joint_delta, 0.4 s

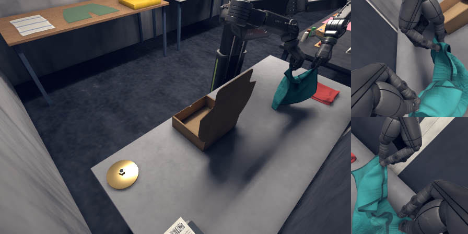R joints 112 28 -110 124 62 -61 82, 447 2 258, 1 0 -100, 90 43 1, 0, tips 12 30 105, 21 41 105, 6 43 106, -8 36 47, -18 35 43. L joints 118 51 -121 122 84 -39 27, 471 113 257, 0 0 -100, -68 74 -1, 0, tips 12 -35 105, 19 -38 104, 3 -40 105, -9 -36 47, -18 -35 43. Torso joints 762. Base. Camera 1104 -864 796, -66 22 -71, 31 95 1

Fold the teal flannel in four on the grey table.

R586640567544737566161500t502519493i496493497m499491495r500500500l500500500 L644588558642565349624500t502483493i499505498m501508497r500500500l501501500 B500500500
